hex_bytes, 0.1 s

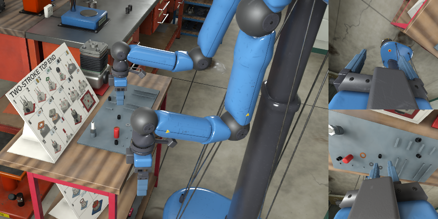R -111 879 1277, 0 100 0, -16 0 99, 27. L -3 835 799, 0 100 0, -13 0 99, 94. Base. Camera 1775, 5 58 81, 100 -8 0

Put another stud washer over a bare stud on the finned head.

7A773B8837F97FF7AAB7A800800800800800800000800800800
